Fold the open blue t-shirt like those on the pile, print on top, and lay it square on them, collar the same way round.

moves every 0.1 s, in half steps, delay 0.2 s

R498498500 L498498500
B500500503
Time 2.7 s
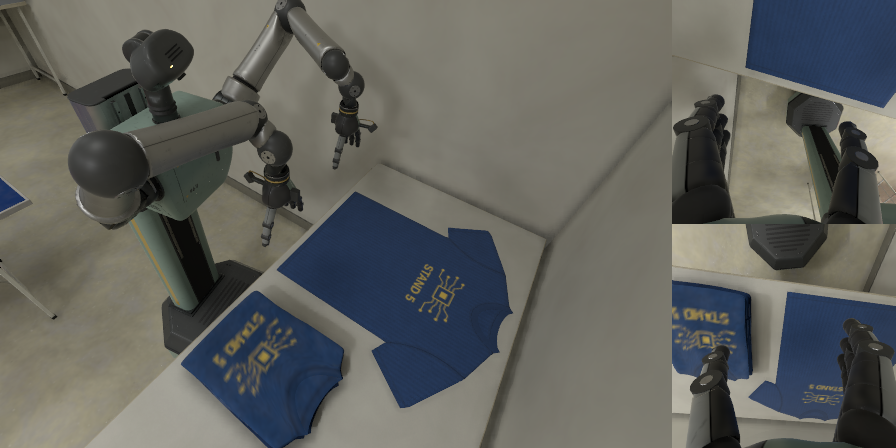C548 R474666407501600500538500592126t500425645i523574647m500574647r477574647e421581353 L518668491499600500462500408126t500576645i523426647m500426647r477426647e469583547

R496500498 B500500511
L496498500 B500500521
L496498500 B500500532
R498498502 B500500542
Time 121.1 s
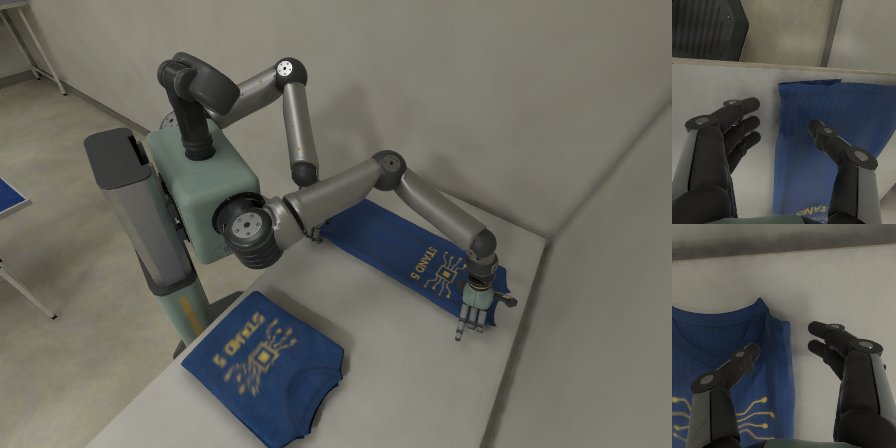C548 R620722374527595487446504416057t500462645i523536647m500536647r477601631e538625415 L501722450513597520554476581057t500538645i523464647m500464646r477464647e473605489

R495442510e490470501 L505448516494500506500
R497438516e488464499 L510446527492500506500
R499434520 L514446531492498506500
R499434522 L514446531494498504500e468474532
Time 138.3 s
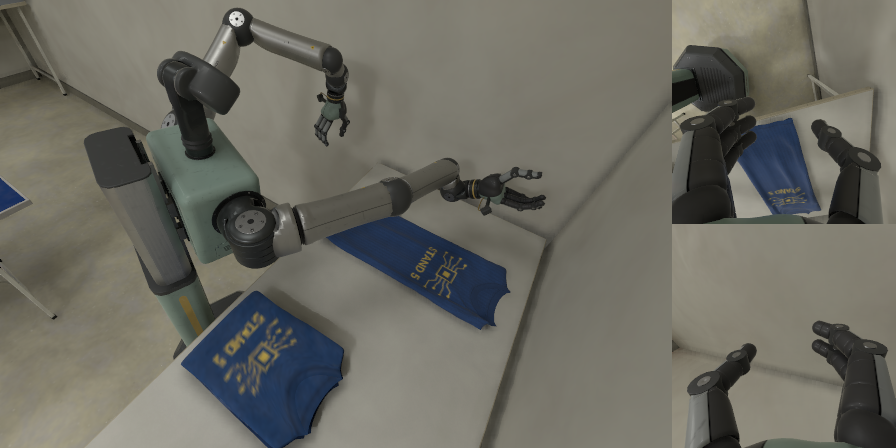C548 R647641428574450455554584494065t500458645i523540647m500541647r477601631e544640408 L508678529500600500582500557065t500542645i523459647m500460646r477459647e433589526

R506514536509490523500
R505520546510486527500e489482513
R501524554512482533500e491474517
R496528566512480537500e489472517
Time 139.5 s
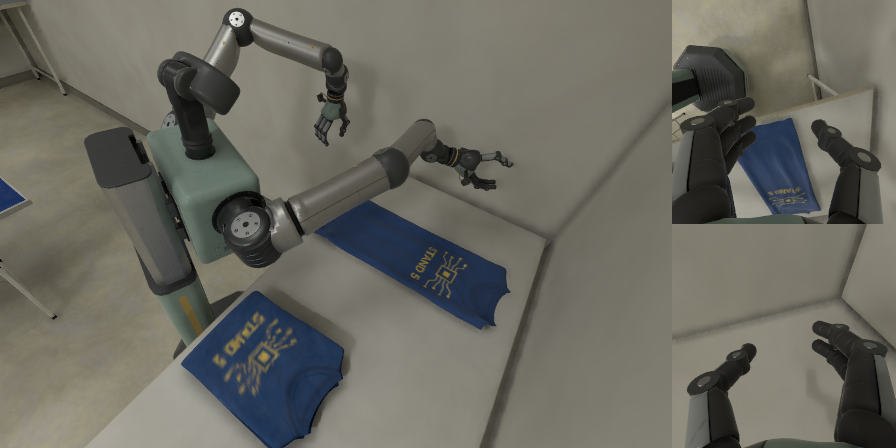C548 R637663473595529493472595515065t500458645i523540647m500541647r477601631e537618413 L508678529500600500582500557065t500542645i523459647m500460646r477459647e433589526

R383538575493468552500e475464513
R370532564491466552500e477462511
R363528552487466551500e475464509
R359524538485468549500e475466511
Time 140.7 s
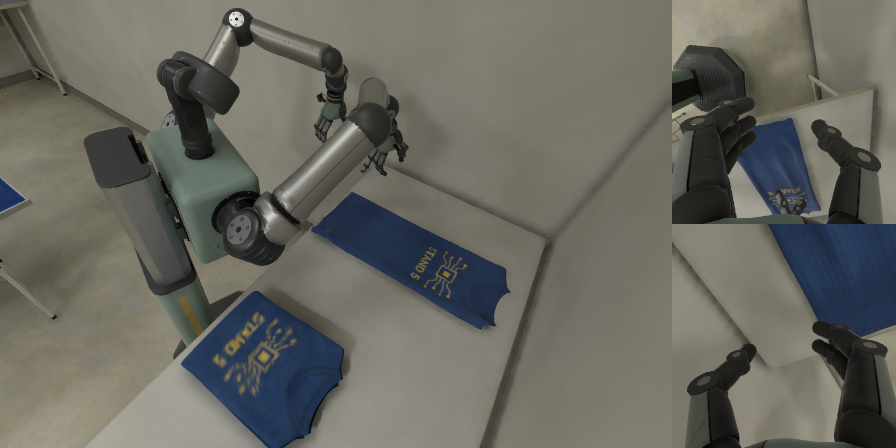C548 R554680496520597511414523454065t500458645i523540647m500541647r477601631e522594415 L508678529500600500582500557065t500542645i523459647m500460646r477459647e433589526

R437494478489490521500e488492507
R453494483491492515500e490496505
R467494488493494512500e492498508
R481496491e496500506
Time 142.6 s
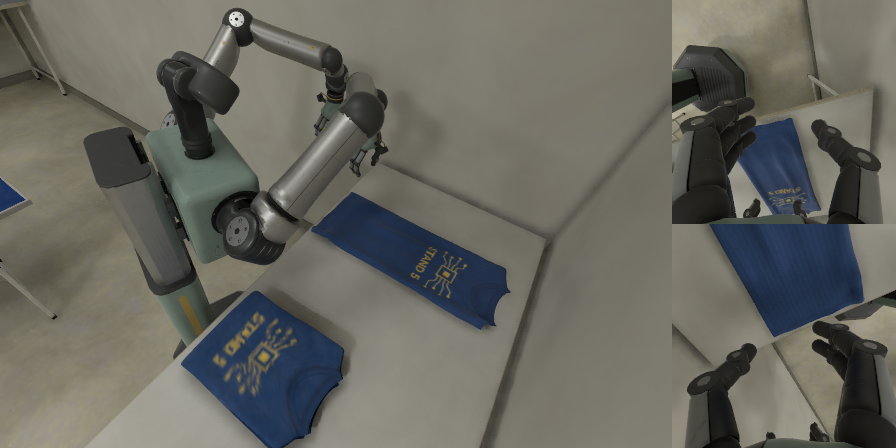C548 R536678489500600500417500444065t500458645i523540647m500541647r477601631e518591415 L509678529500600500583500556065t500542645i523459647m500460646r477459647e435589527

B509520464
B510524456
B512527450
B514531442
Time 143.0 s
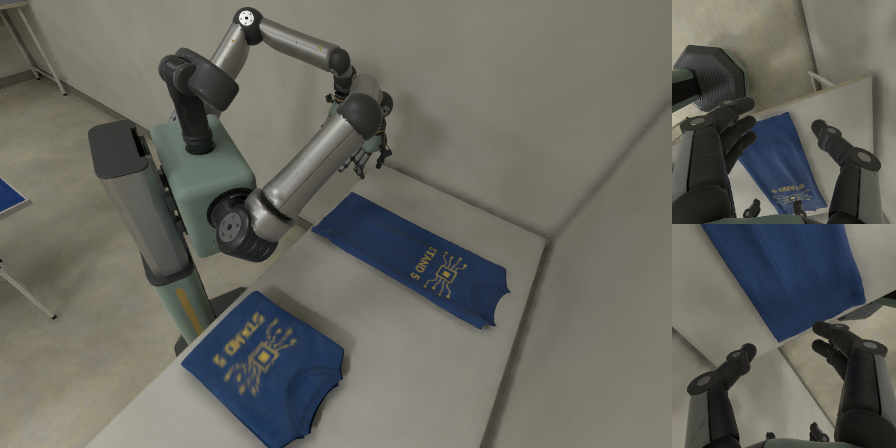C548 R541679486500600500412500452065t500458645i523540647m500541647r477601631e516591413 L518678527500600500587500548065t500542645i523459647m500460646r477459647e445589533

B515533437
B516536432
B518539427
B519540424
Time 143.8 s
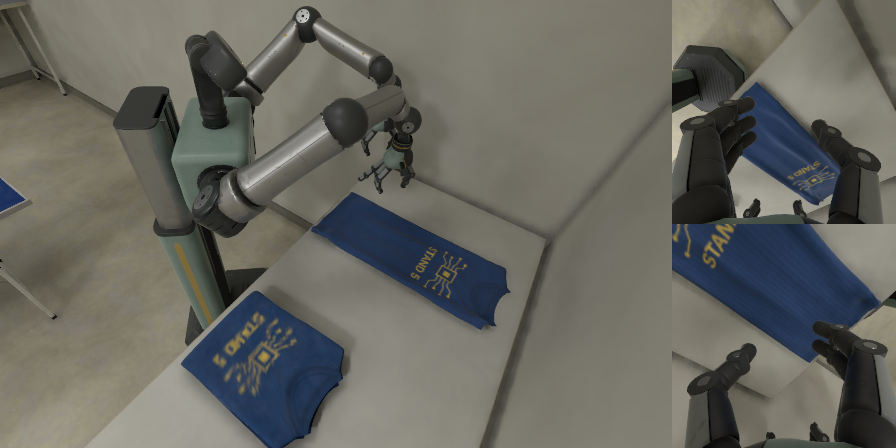C548 R560679463500600500400500491065t500458645i523540647m500541647r477601631e507591407 L556678511500600500600500509065t500542645i523459647m500460646r477459647e493589546

B521543418
B520542421
B519540423
B518538427
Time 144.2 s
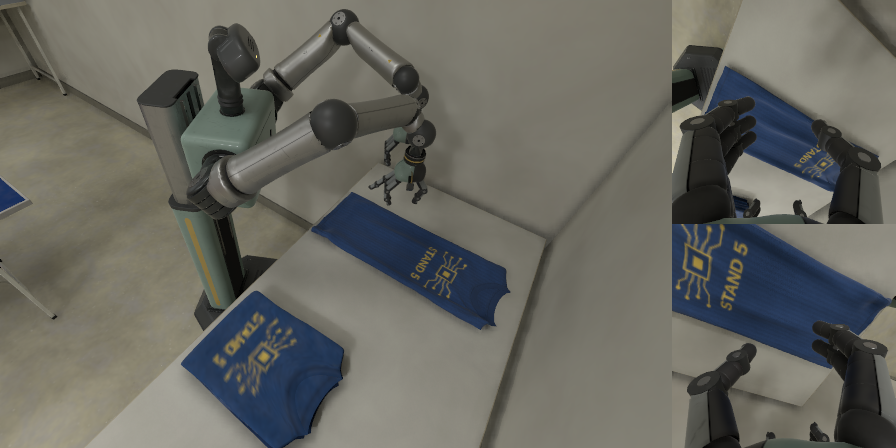C548 R566679447500600500401500516065t500458645i523540647m500541647r477601631e501591405 L574678494500600500599500484065t500542645i523459647m500460646r477459647e521589543

B516536432
B515533438
B514531442
B512528448
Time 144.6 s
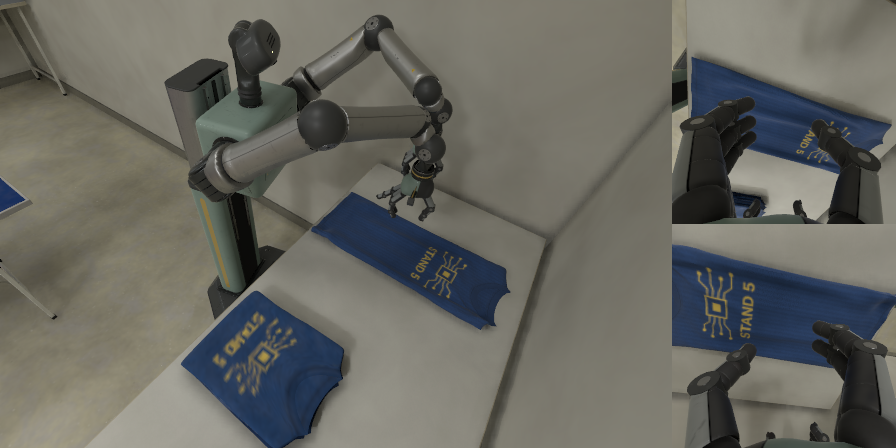C548 R568679432500600500407500537065t500458645i523540647m500541647r477601631e496591405 L586678476500600500593500463065t500542645i523459647m500460646r477459647e544589536

B509523457
R496498500 B508519465
B507515471
B505511480
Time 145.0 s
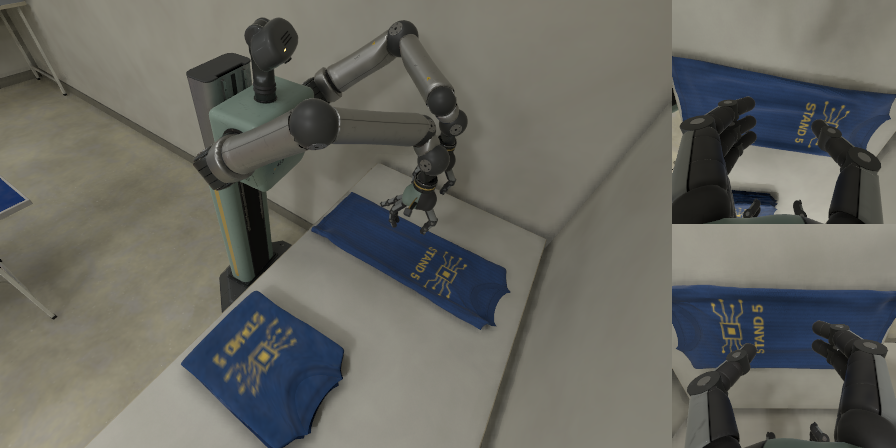C548 R568679422500600500414500550065t500458645i523540647m500541647r477601631e492591405 L592678463500600500587500450065t500542645i523459647m500460646r477459647e558589529

B502506488
hold
hold
hold
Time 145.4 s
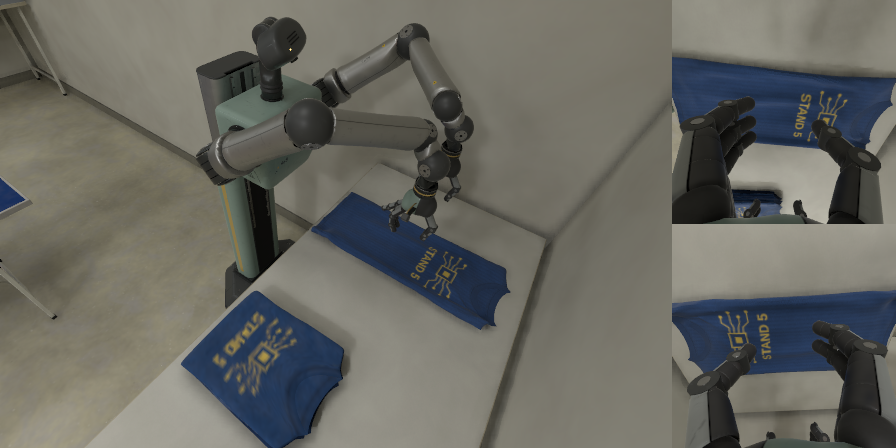C548 R567679418500600500416500555065t500458645i523540647m500541647r477601631e491591405 L593678458500600500584500445065t500542645i523459647m500460646r477459647e562589526

hold
hold
Rt500498500i500502500m500501500r500502498
Rt500492502i500508502m500508502r500496503
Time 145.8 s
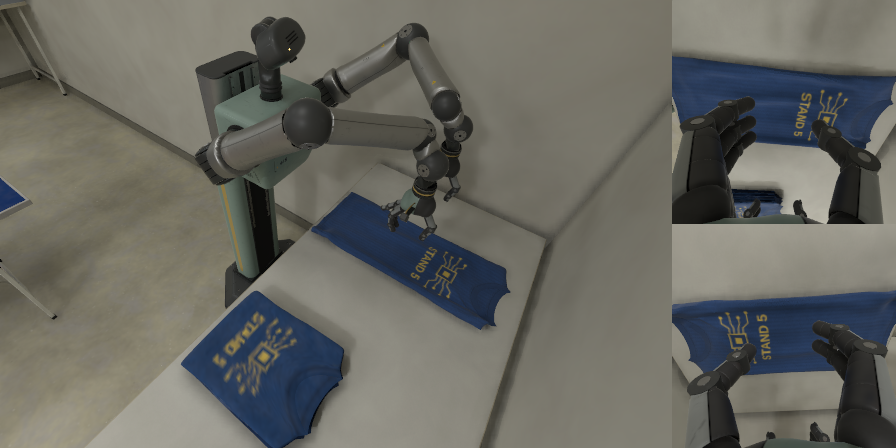C548 R567678418500600500416500555065t500458645i523540647m500541647r477601631e491591405 L593678458500600500584500445065t500542645i523459647m500460646r477459647e562589526

Rt500483503i500519502m500518502r500486510
Rt500474501i500528500m500528500r500478513
Rt500476499i500522499m500522499r500481510
Rt500483498i500516498m500515498r500490505
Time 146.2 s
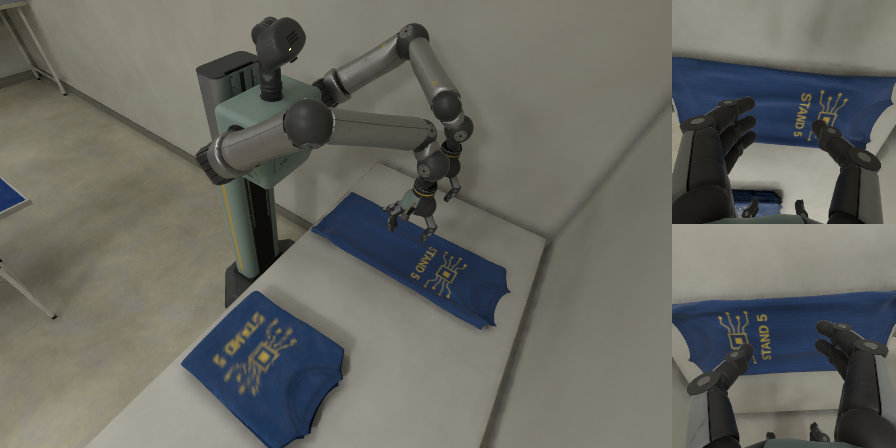C548 R567679418500600500416500555086t500448647i523552649m500552649r477591639e491591406 L593678458500600500584500445065t500542645i523459647m500460646r477459647e562589526

Rt500490498i500508498m500509498r500494502
Rt500493498
hold
R496500500t500505499i500498500m500497500r500496500 L496500500
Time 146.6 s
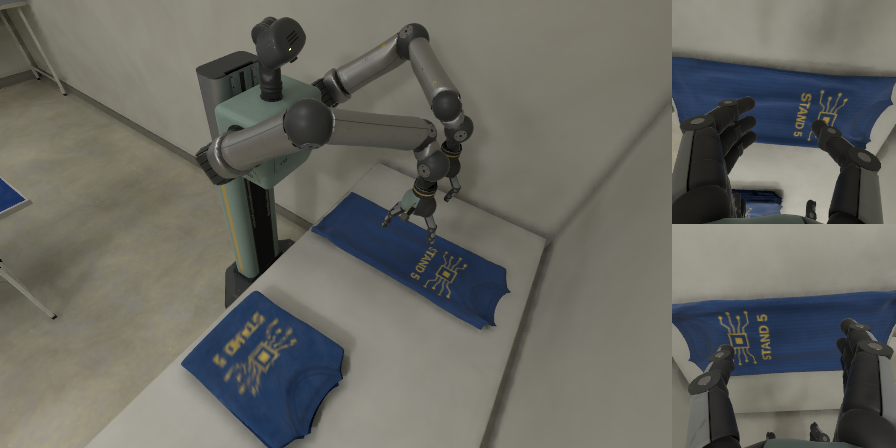C548 R567679418500600500416500555124t500429646i523572647m500571647r477577646e491591406 L593678458500600500584500445065t500542645i523459647m500460646r477459647e562589526

R498506500t500510500i500494500m500493500r500494500 L496506500
R498514500t500511500i500491500m500490500r500491500 L498514500
R498524502t500510500i500489500m500489500r500490500 L498524500
R498534502t500507500i500489500m500489500r500489500 L498532500
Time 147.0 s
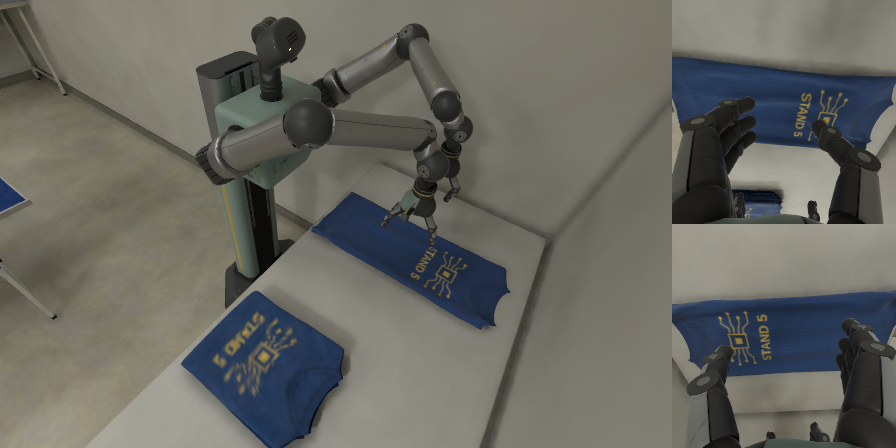C548 R567680418500600500416500555118t500433646i523569647m500568647r477569647e492591405 L593679458500600500584500445065t500542645i523459647m500460646r477459647e563589526

R498540502t500506500i500489500m500489500r500489500 L498538500
R498542500t500505500i500489500m500489500r500490500 L498542500
R498544500t500505499i500489500m500488500r500489500 L498544500e522534495
R498542500t500506499i500489500m500488500r500489500 L498542500e526540498
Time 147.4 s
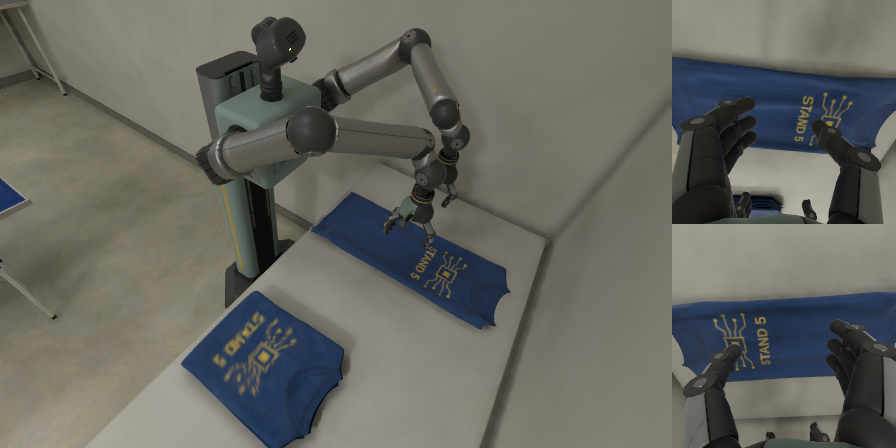C548 R567687418500600500416500555097t500441646i523556647m500555647r477557647e494596403 L593687458500600500584500445065t500542645i523459647m500460646r477459647e566594526

R498542502t500507499i500490500m500495500r500489500 L496542500
R498542502t500508500i500496500m500496500r500496500 L496542500
R498544502t500509500i500496500m500497500r500496500 L496544502
R498542500t500506500i500500499m500500499r500500499 L498544500
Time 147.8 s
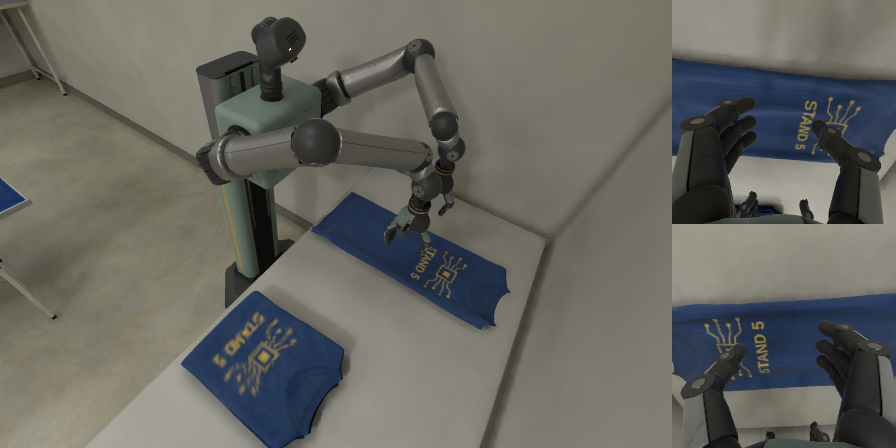C548 R567696418500600500416500555080t500446645i523545647m500544647r477546647e496599401 L593695457500600500584500445065t500542645i523459647m500460646r477459647e570599526

R498542500t500504500i500495500m500496500r500495500 L498544500e518538493
R498544500t500498500i500499500m500499500r500499500 L498542500e520542495
R500544502t500501500i500499500m500498500r500499500 L498544500
R500542502r500499500 L498542500
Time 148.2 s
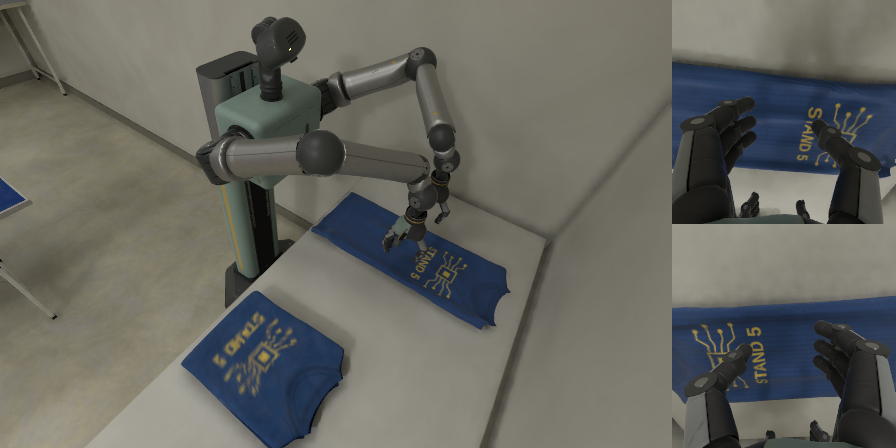C548 R568707418500600500416500555071t500453645i523541646m500542646r477542647e499606399 L593707457500600500584500445065t500542645i523459647m500460646r477459647e574608525

R498542500t500514499i500493500m500493500r500493500 L496544500
R498542500t500500499i500501500m500500501r500500499 L498540500
R498538502t500502500i500501500m500501500r500501500 L498536500
R498530502 L498532500
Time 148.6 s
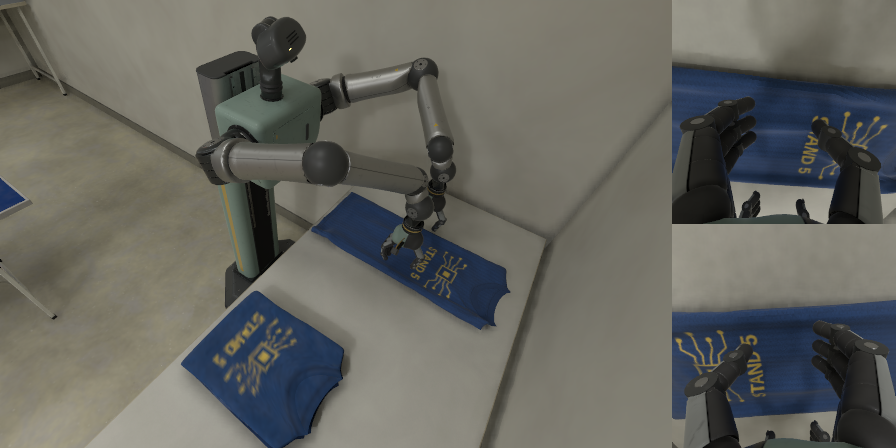C548 R568716419500600500417500555063t500458645i523538647m500539646r477538647e501612399 L592717457500600500584500445065t500542645i523459647m500460646r477459647e576613523

R498520500 L498522500
R498514500 L496514500
R496516500 L496514500
R496518500 L498516500
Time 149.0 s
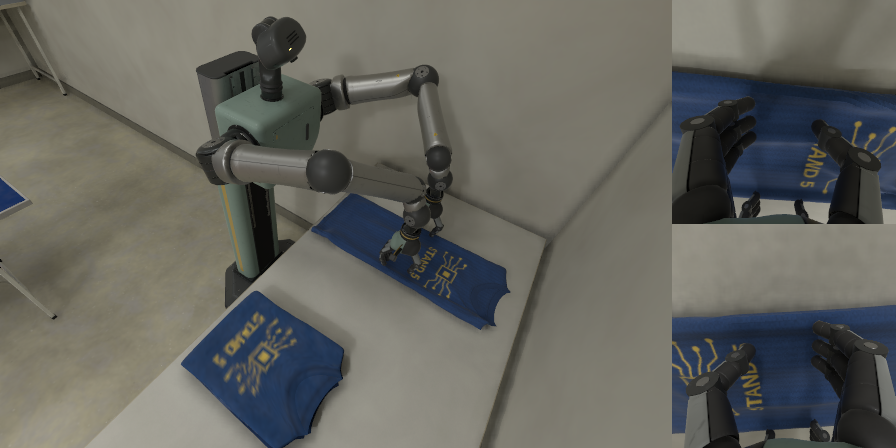C548 R568723419500600500417500555066t500457645i523541647m500541647r477541647e503616398 L593723457500600500584500445065t500542645i523459647m500460646r477459647e577617522

R498516500e506524496 L498516500
R498514500e506524496 L498514500e504520496
R498512500e506518500 L498512500e506524498
R498510500498498500500 L498510500e506522498
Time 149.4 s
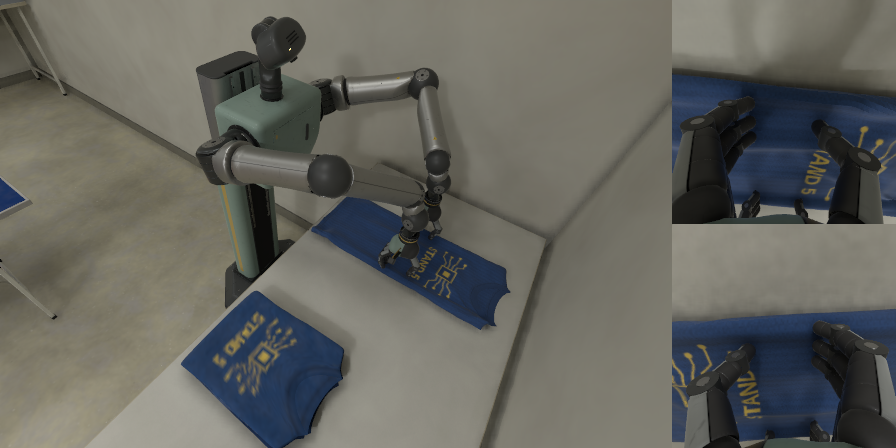C548 R568727419500600501417500555066t500457645i523541646m500541646r477541647e504619398 L592727457500600500584500445065t500542645i523459647m500460646r477459647e578619522

R498508500 L498508500
R496506500 L498504500
R496508500 L498504500
L498504500
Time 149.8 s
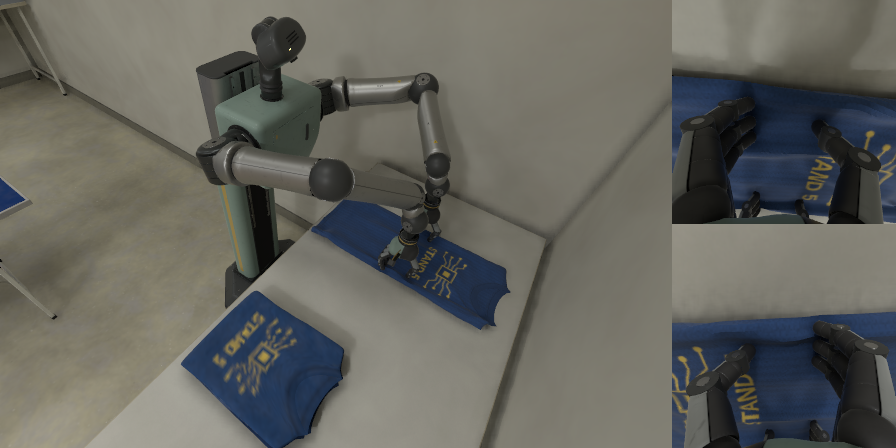C548 R568728419500600500416500555067t500457645i523541646m500541646r477541647e504620398 L593729457500600500584500445065t500542645i523459647m500460646r477459647e579622522

R496508500500500500500
hold
hold
R496506500t500503499i500497500m500497500r500497500 L498502500t500497500i500503500m500503500r500503500
Rt500505500i500495500m500495500r500495500 Lt500495500i500505500m500505500r500505500
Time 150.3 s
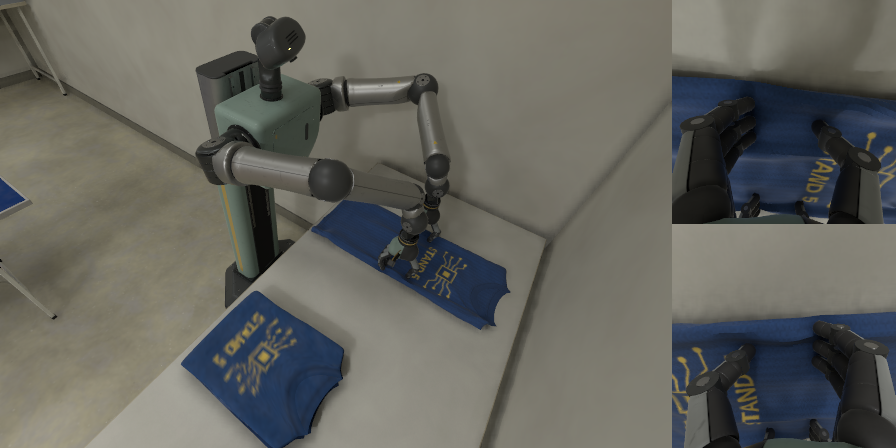C548 R568729419500600500416500555066t500457645i523541646m500541646r477541646e504620398 L592730457500600500584500445065t500542645i523459647m500460646r477459647e579623522

R496504500
Rt500505500i500495500m500495500r500495500 Lt500495500i500505500m500505500r500505500
Rt500505500i500495500m500495500r500495500 L500502500t500495500i500505500m500505500r500505500
Rt500505500i500495500r500495500 Lt500495500i500505500m500505500r500505500
Rt500505500i500495500m500495500r500495500 Lt500495500i500505500m500505500r500505500
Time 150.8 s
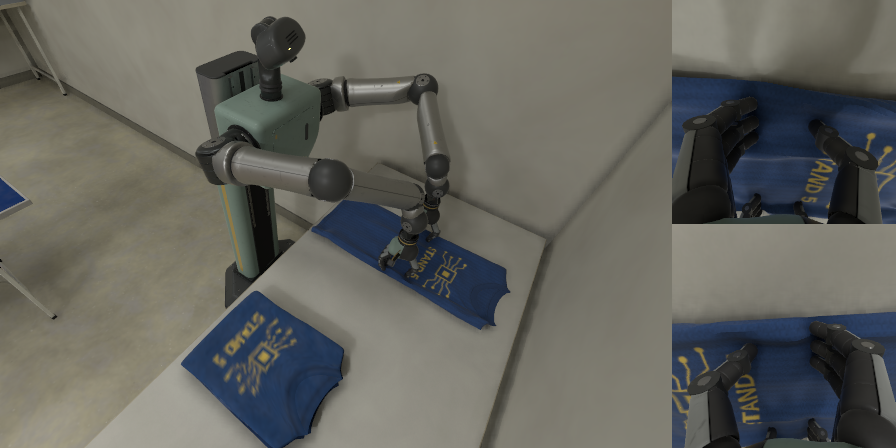C548 R568729419500600500416500555061t500460645i523536647m500538646r477538646e504620398 L592730457500600500584500445056t500537645i523462647m500464647r477463647e579623522

Rt500505500i500495500r500495500 Lt500495500i500505500m500505500r500505500
Rt500505500i500495500m500495500r500495500 Lt500495500i500505500m500505500r500505500
Rt500505500i500495500 Lt500494500i500505500m500505500r500505500
Rt500505500i500495500m500495500r500495500 Lt500494500i500506500m500505500r500505500
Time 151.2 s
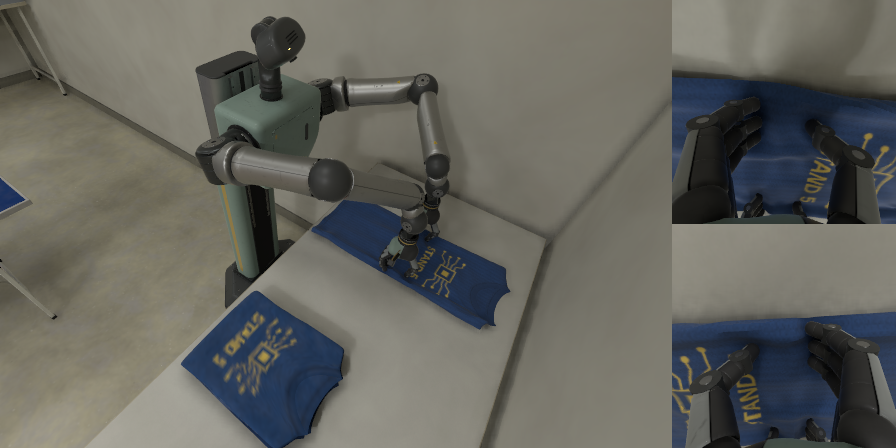C548 R568729419500600500416500554055t500462645i523531647m500535646r477535646e504620398 L592730457500600500584500445048t500533645i523466647m500468647r477466647e579623522

Rt500505500i500495500r500495500 Lt500494500m500505500r500506500
Rt500505500i500495500m500495500 Lt500494500i500506500m500505500
R498502500t500506500i500495500r500495500 L500500500t500494500i500506500m500505500r500506500
R498498500i500495500m500495500r500495500 L500496500t500494500i500506500m500505500r500506500
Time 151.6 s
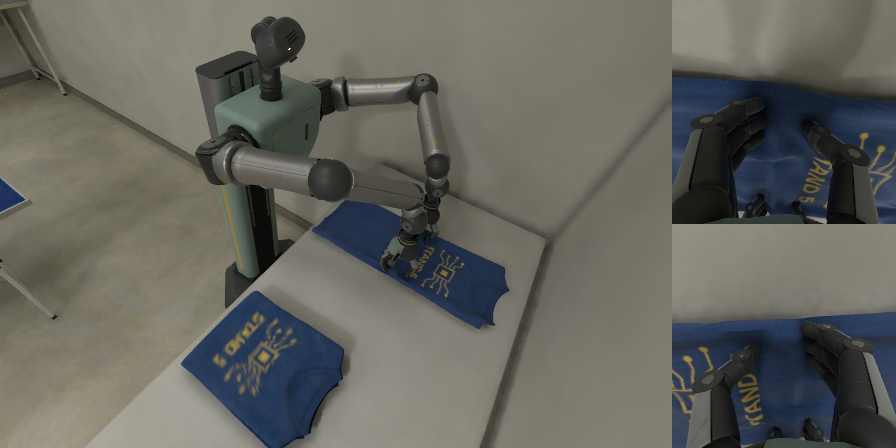C548 R568728419500600500416500554050t500465645i523526647m500533646r477532646e504620398 L592730457500600500584500445038t500528646i523470647m500472647r477470647e579623522

R498492500t500506500i500495500m500495500r500495500 L500488500t500493500i500506500m500505500r500506500
R498484498t500506500i500495500m500495500r500495500 L500480500t500493500i500506500m500506500r500506500
R498474498t500506500i500495500m500495500r500495500 L498474500t500493500i500506500m500505500r500506500
R496470500t500506500i500495500m500495500r500495500 L498470500t500493500i500506500m500506500r500506500
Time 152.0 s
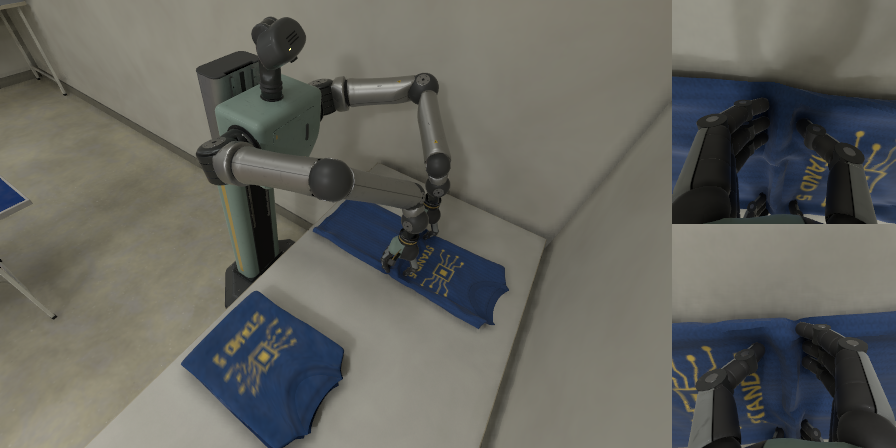C548 R568728419500600500416500555042t500469645i523521647m500528646r477528646e504620398 L593728457500600500584500445028t500522646i523476647m500477647r477475647e579622522

R496470500t500506500i500495500m500495500r500495500 L498470500t500493500i500506500m500506500r500506500
R498472500t500506500i500495500m500495500r500495500 L498472500t500493500i500506500m500506500r500506500
R500472500t500506500i500494500m500495500r500495500 L498470500t500493500i500506500m500506500r500506500
R498472500t500506500i500494500m500495500r500495500 L498470500t500493500i500506500m500506500r500506500
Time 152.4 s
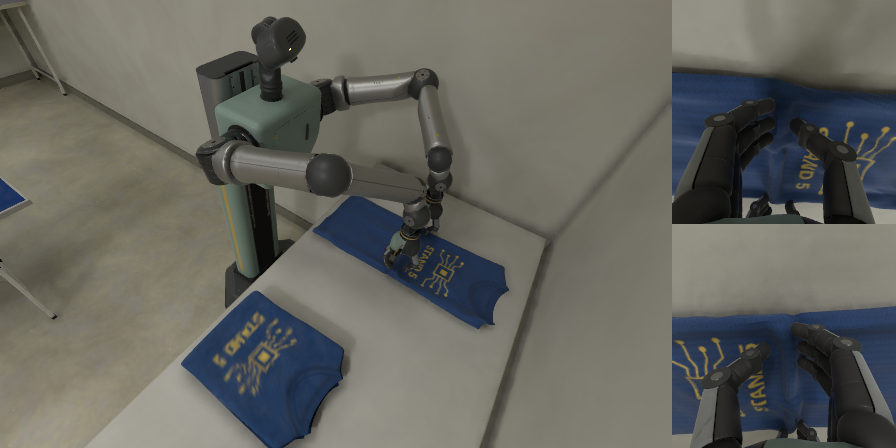C548 R568721418500600500416500555028t500476645i523515647m500522646r477521646e502616398 L593722457500600500584500445012t500514646i523483647m500484647r477483647e578618524

R498472498t500506500i500494500m500495500r500495500 L498474500t500493499i500506499m500506499r500506499
R498474498t500506499i500494499m500495500r500495500 L498476500t500495499i500506499m500506499r500506499
R498482500t500506499i500494499m500495500r500495500 L500480500i500506500m500505500r500506500
R498488500t500506500i500496500m500495500r500495500 L498488500i500505500m500505500r500505500
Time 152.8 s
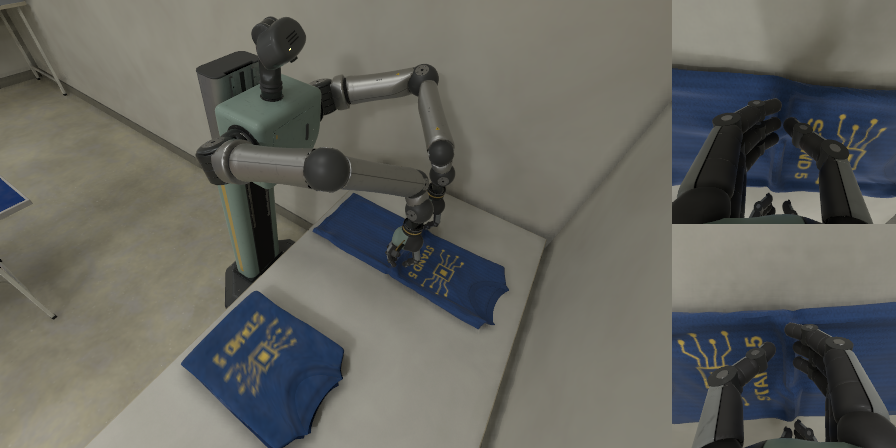C548 R569715418500600500416500555016t500483645i523508647m500517646r477516646e501612398 L593716457500600500584500445000t500507645i523490647m500490646r477489647e577615524

Rt500505500i500497500m500495500r500495500 L498494500i500505500m500505500r500505500
R498496500t500505500m500495500r500495500 Lt500494498i500503499m500503499r500502499
Rt500505500m500495500r500495500 Lt500495498i500501499
Rt500505500m500495500r500495500 Lt500496498
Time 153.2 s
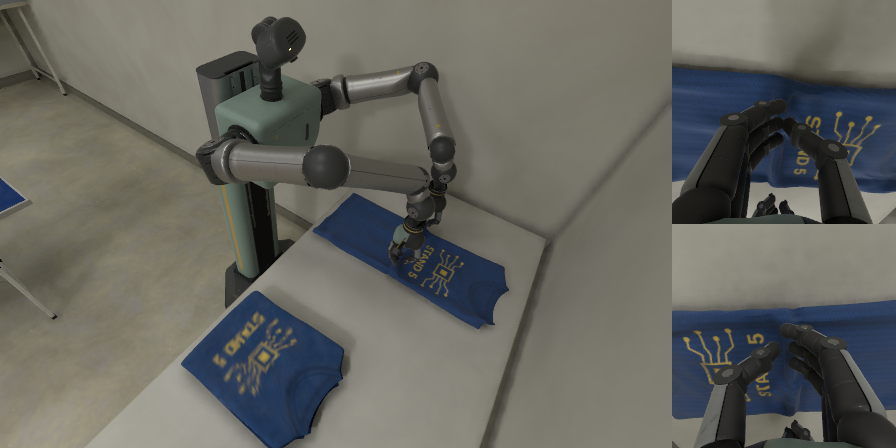C548 R569714418500600500416500555005t500488645i523504646m500511647r477510647e501612398 L593714457500600500584500445000t500507645i523495647m500492648r477495647e577615525

Rt500505500m500495500r500495500
Rt500503499i500498500m500499500r500498500
Rt500515492i500492496m500492496r500492496 Lt500497499
Rt500514493i500493497m500492496r500493497 L496498498
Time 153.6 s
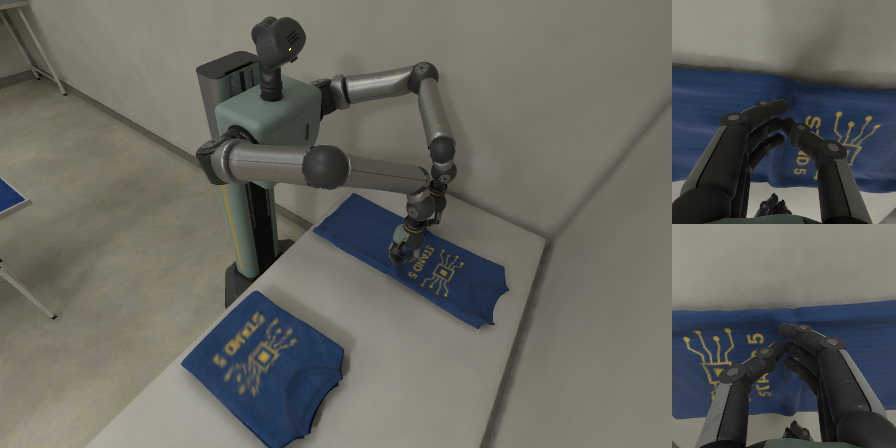C548 R569714418500600500416500555000t500492645i523504646m500508647r477506647e501612398 L593714457500600500584500445000t500506645i523495646m500491647r477495646e577615525

Rt500507497i500498499m500495498r500497499
Rt500500501i500504502m500496499r500503502
Rt500499500m500496499
Rr500503501
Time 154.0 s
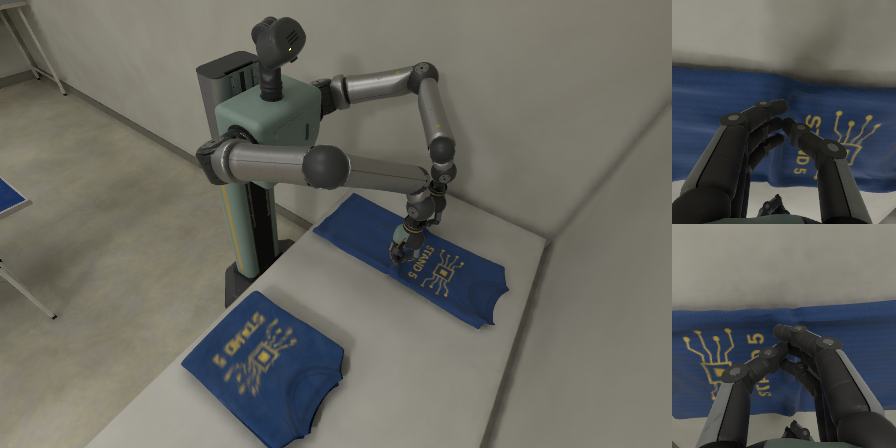C548 R569714418500600500416500554000t500496644i523499645m500509647r477501645e501612398 L593714457500600500584500445000t500506645i523495646m500491647r477494646e577615524

R498500502t500499499i500503501m500498499r500503500 Lt500499499i500498501m500502499r500498501
R496502504t500487502i500515503m500510501r500514502 L494502502t500511501i500487502m500490500r500487502
R494504504t500472502i500527502m500522501r500523502 L492504502t500523501i500472501m500479500r500472501
R494504502t500466501i500531501m500528500r500528501 L494504502t500533500i500467500m500474500r500468500
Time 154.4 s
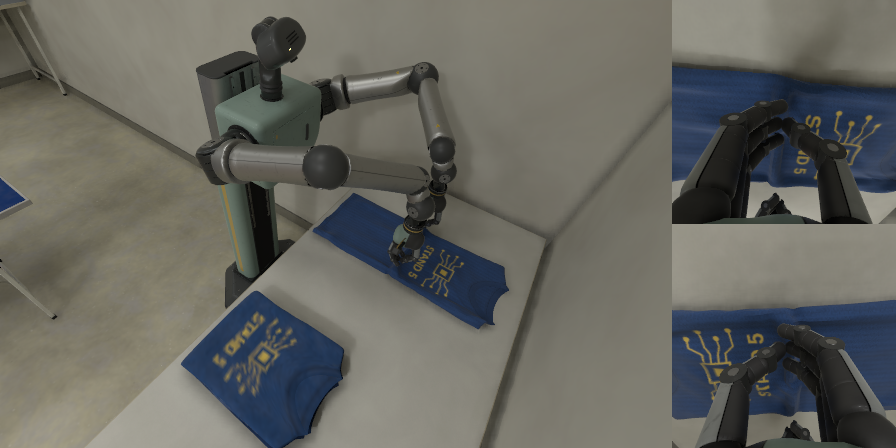C548 R569714419500600500416500554000t500492644i523505647m500510647r477506646e501612398 L593715457500600500584500445000t500507645i523493647m500490647r477492647e577615524

R496504500t500472499m500521499r500527499 L496504500t500530499m500479500
R498506500i500518499m500516499r500519499 L498504500i500485499m500483499r500486499
R498506500i500510499m500509499 L498504500
R498504500 L498504500
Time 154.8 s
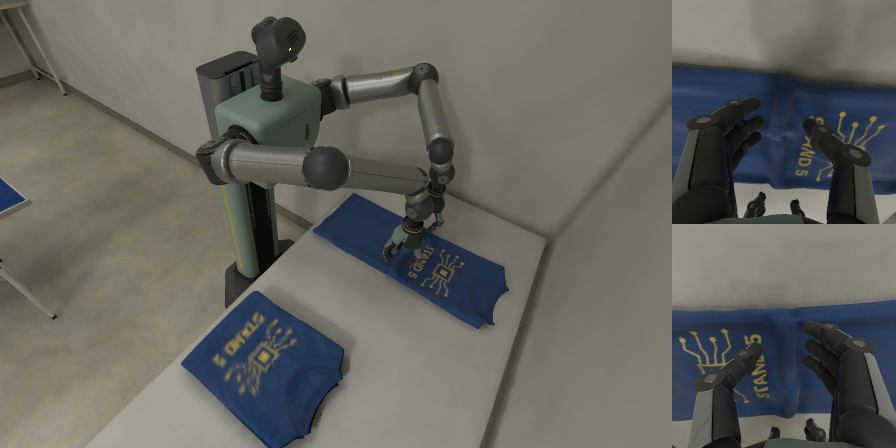C548 R568715419500600500416500554057t500461645i523535648m500536647r477536647e501612398 L592716457500600500584500445055t500538645i523462647m500465647r477462647e577616524

R496504500 L498504500
R496506500 L498504500r500499500
R498506500 L498504500
R498504500 L498504500
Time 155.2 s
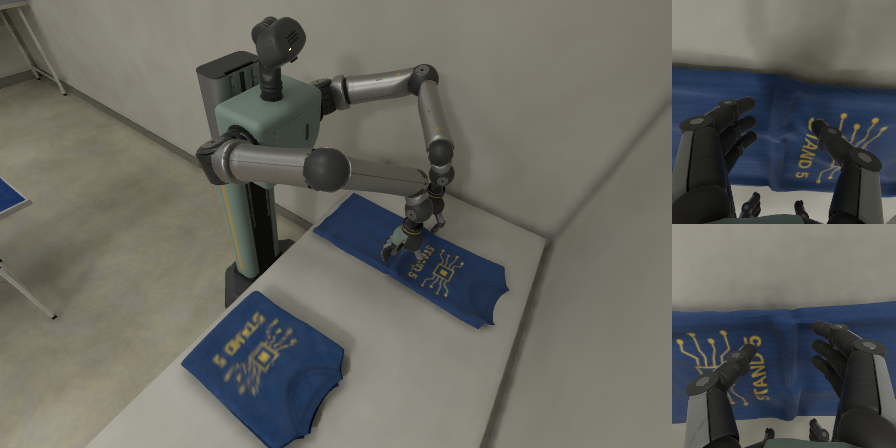C548 R568717419500600500416500554066t500458645i523540647m500541647r477541647e501613398 L592717457500600500584500445066t500542645i523459647m500459647r477460647e577616524

R498504502 L498504500
R496504500 L496506502
R498504500 L496506502
R498504500 L498504500
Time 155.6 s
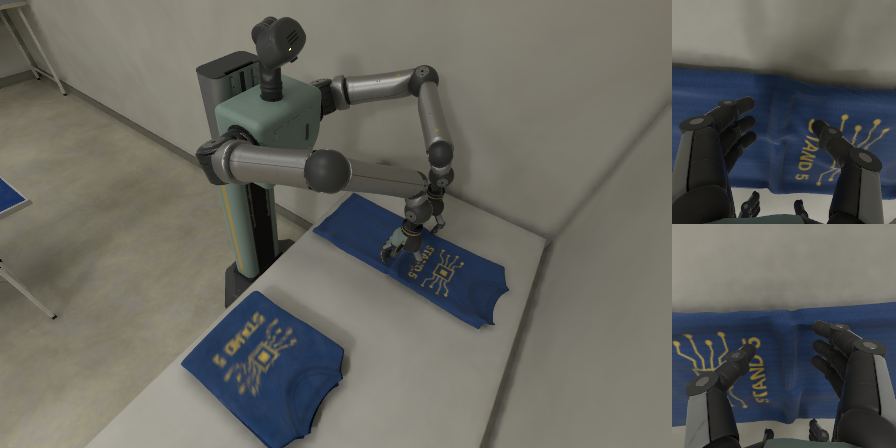C548 R568718419500600500416500555066t500457645i523541647m500541647r477541647e502614398 L592719457500600500584500445066t500543645i523459647m500459647r477459647e578617524

R498504500 L498504500
R498504500 L498504500
R498504500 L498504500
R496506500 L498504500
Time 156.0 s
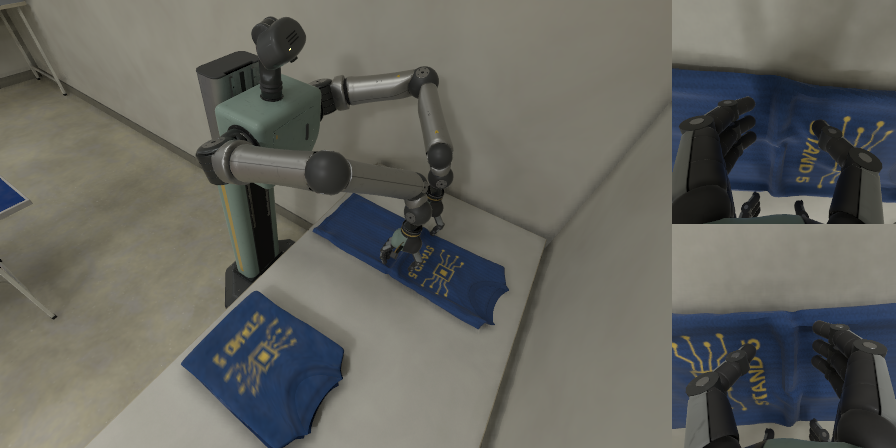C548 R568719419500600500416500555066t500457645i523541647m500541647r477541647e502615398 L592720457500600500584500445066t500543645i523459647m500459647r477459647e578618524

R496506500 L498506502
R496510500 L498510500
R498514502 L498512500
R498516502 L498514500
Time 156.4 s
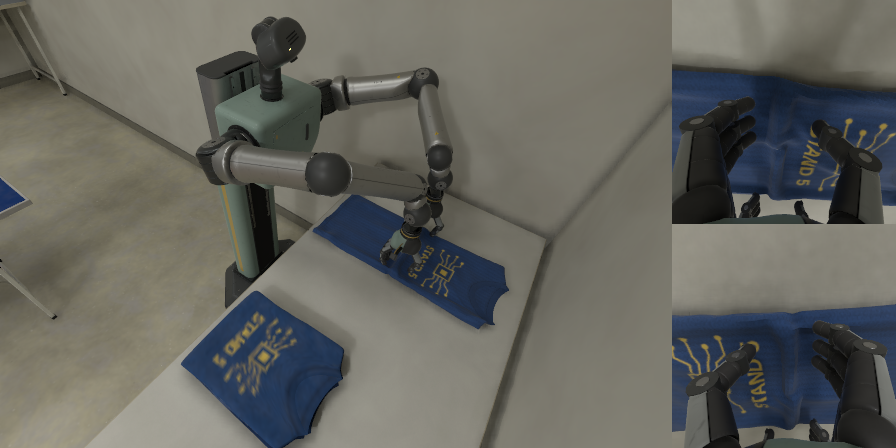C548 R568721419500600500416500555066t500457645i523541647m500541647r477541647e502616397 L593722457500600500584500445066t500543645i523459647m500459647r477459647e578619523

R498514500 L496514500
R496514498 L496514500e499504490
R496514500 L498514500
R496514500 L498512500
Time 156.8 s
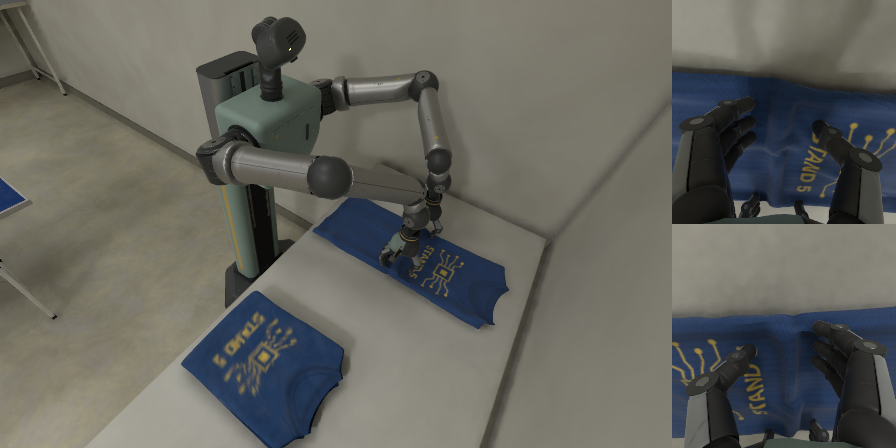C548 R568725419500600500416500555066t500457645i523541647m500541647r477541647e503618397 L592726457500600500584500445066t500543645i523459647m500459647r477459647e578620523

R498510500 L498512502
R498508500 L498508502
R498508500 L498506500
R498506500 L498506500
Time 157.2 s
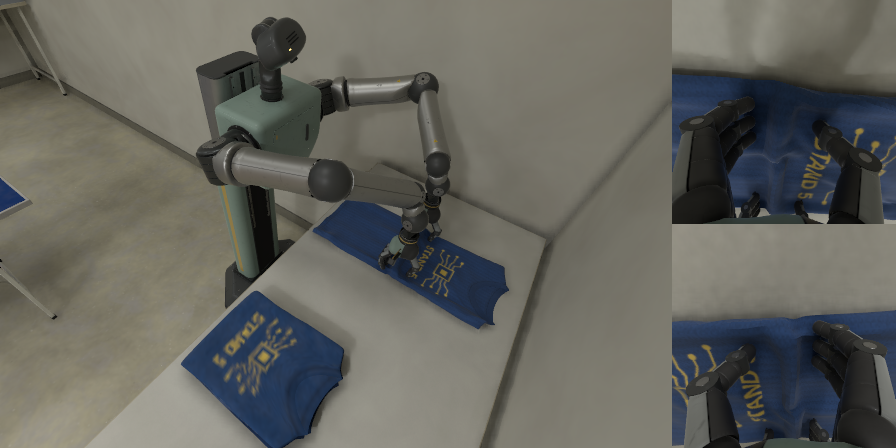C548 R568728419500600500416500555066t500457645i523541647m500541647r477541647e504620397 L593728457500600500584500445066t500543645i523459647m500459647r477459647e578622522

R498504500 L498506500
R496504500
R496504500 L498502500
hold
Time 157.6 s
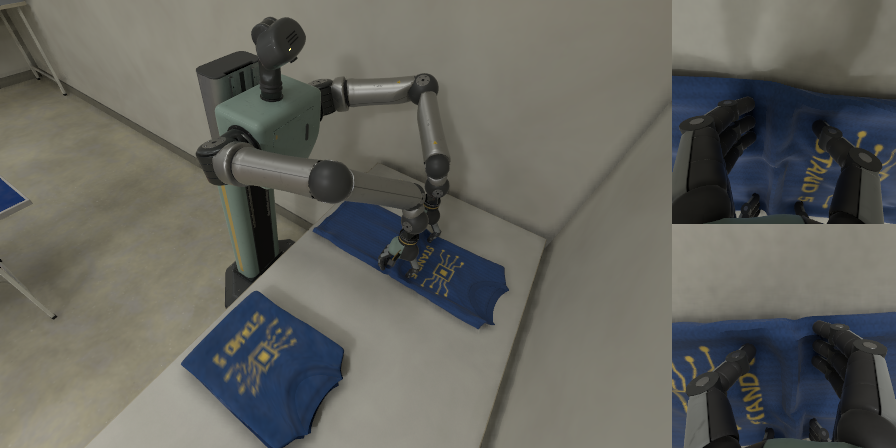C548 R568728419500600500416500555066t500457645i523541647m500541647r477541647e504621397 L593730457500600500584500445066t500543645i523459647m500459647r477459647e579622522

R498504500
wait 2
Rt500503500i500497499m500497500r500497500 Lt500497500i500503500m500503500r500503500
Rt500505500i500495499m500495500r500495500 Lt500495500i500505500m500505500r500505500
Ri500495500
Rt500505500i500495500m500495500r500495500 Lt500495500i500505500m500505500r500505500
Rt500505500i500495500m500495500r500495500 Lt500495500i500505500m500505500r500505500
Rt500505500i500495500m500495500r500495500 Lt500495500i500505500m500505500r500505500
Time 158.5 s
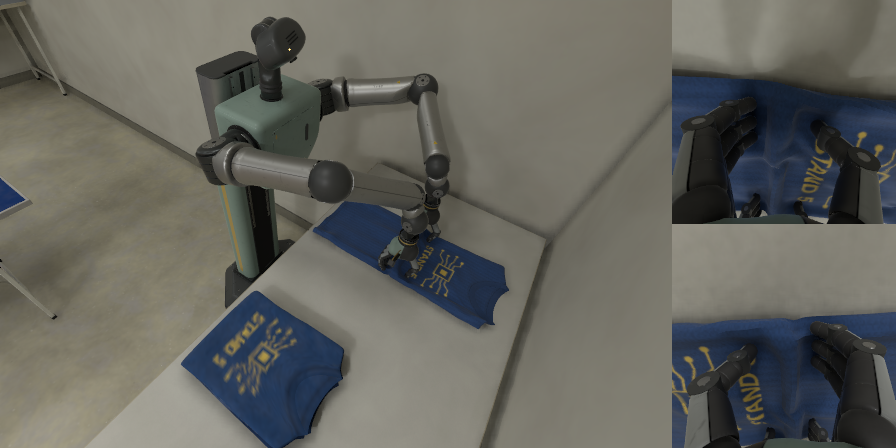C548 R568729419500600500416500555061t500460645i523536646m500539646r477539647e504621397 L592730457500600500584500445060t500539645i523462647m500462647r477462647e579623522

Rt500505500i500495500m500495500r500495500 Lt500495500i500505500m500505500r500505500
Rt500505500i500495500m500495500r500495500 Lt500495500i500505500m500505500r500505500
Rt500505500i500495500m500495500r500495500 Lt500495500i500505500m500505500r500505500
Rt500505500i500495500m500495500r500495500 Lt500495500i500505500m500505500r500505500
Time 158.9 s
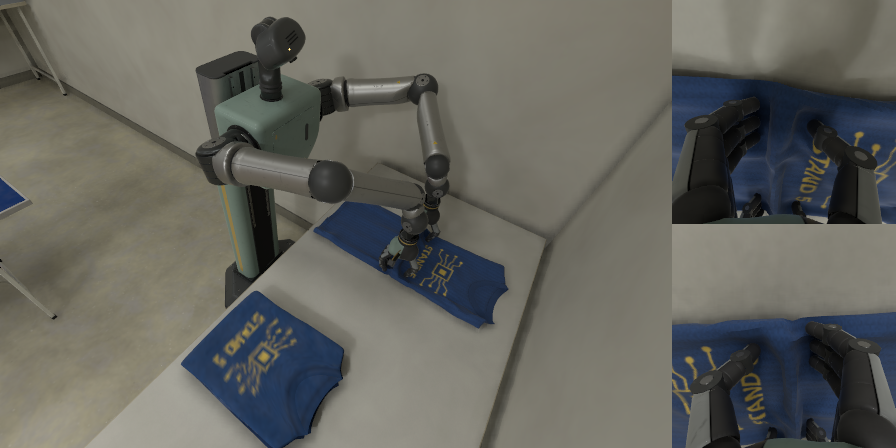C548 R568729419500600500416499555056t500463645i523532646m500538647r477537647e504621397 L592730457500600500584500445053t500536645i523465647m500465647r477465647e579623522

Rt500505500i500495500m500495500r500495500 Lt500495500i500505500m500505500r500505500
Rt500505500i500495500m500495500r500495500 Lt500495500i500505500m500505500r500505500
Rt500505500i500495500m500495500r500495500 Lt500495500i500505500m500505500r500505500
Rt500505500i500495500m500495500r500495500 Lt500495500i500505500m500505500r500505500
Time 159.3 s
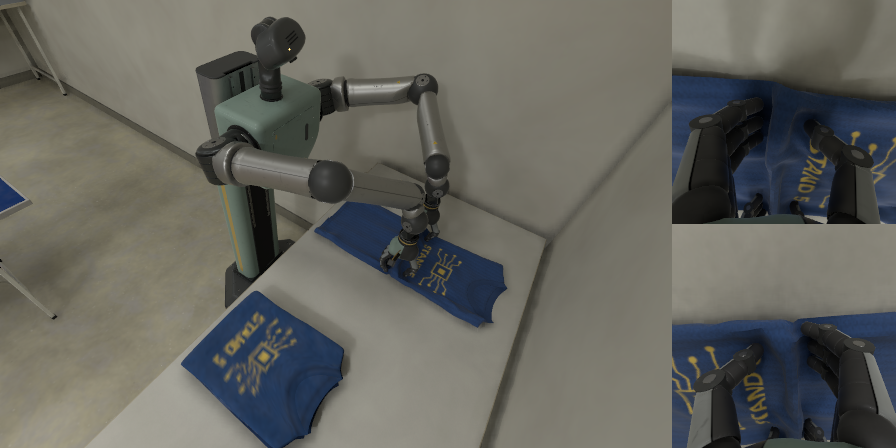C548 R568728419500600500416500555049t500468645i523526647m500535647r477534647e504621397 L592730457500600500584500445044t500531645i523469647m500469647r477469647e579623522

Rt500505500i500495500m500495500r500495500 Lt500494500i500505500m500506500r500505500
Rt500505500i500495500m500495500r500495500 Lt500494500i500505500m500506500r500505500
Rt500506500i500495500m500495500r500495500 Lt500494500i500506500m500506500r500505500
Rt500506500i500495500m500495500r500495500 Lt500494500i500506500m500506500r500506500
